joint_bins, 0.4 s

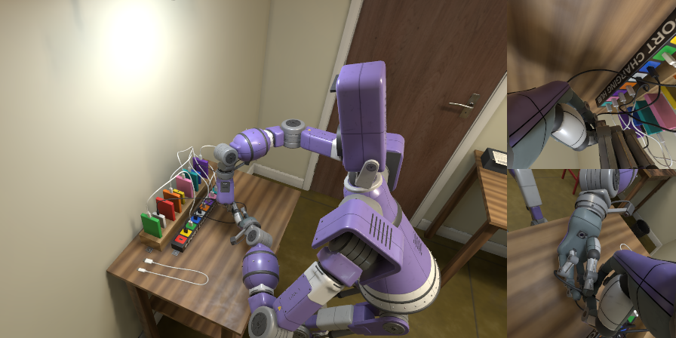R joints 108 22 -86 80 96 -79 -59, 517 -29 120, 14 -30 -94, -40 85 -33, 0, tips 19 36 106, 20 54 107, 6 45 63, -10 43 56. L joints 55 38 -64 117 -1 -29 -122, 499 -32 126, 75 -58 30, -9 37 93, 2, tips 14 -37 124, 23 -54 126, 6 -56 125, -10 -41 57. Torso joints 401. Base. Camera 174 731 1049, 24 -71 -66, -92 -38 8

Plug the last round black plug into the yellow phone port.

128 128 128 128 128 128 128 8 127 122 130 127 134 130 128 128 128 128 128 128 128 128 128 128 128 128 128 0 128 128 128 128 128 128 128 128 128 128 128 128 128 128 128 128
